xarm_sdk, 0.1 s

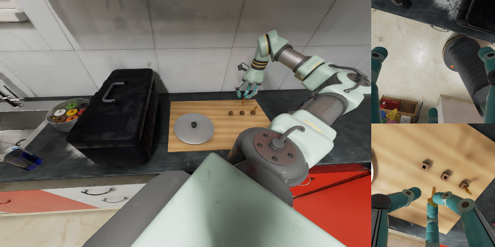R 209 -682 161, 0 -1 -100, -75 -66 0, 15, tips 0 -30 146, 8 3 147, -7 3 146. L 521 191 435, 0 0 -100, 0 -100 0, 142, tips 0 82 147, 71 -41 147, -71 -41 147. Base. Head -48 48. Camera 77 -61 550, 45 -50 -74, -74 -67 0
right.set_servo_cartesian([208.8, -681.5, 160.6, 179.9, -0.3, -48.7])
right.set_gripper_position(90)
right.move_thumb(0.0, -29.7, 146.4)
right.move_index(8.1, 3.1, 146.6)
right.move_middle(-7.5, 3.0, 146.2)
left.set_servo_cartesian([520.6, 191.1, 435.2, -179.9, 0.1, 0.0])
left.set_gripper_position(850)
left.move_thumb(0.0, 82.0, 146.6)
left.move_index(71.1, -41.0, 146.5)
left.move_middle(-71.1, -41.0, 146.5)
base.move(0.0, 0.0, 0.0)
head.move(-47.9, 48.0)

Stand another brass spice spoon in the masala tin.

right.set_servo_cartesian([233.3, -613.6, 175.9, 179.9, -0.2, -56.0])
right.set_gripper_position(80)
right.move_thumb(0.0, -30.4, 147.2)
right.move_index(-6.1, 0.7, 139.4)
right.move_middle(7.1, 2.2, 139.4)
left.set_servo_cartesian([520.7, 190.8, 435.4, -180.0, 0.1, 0.0])
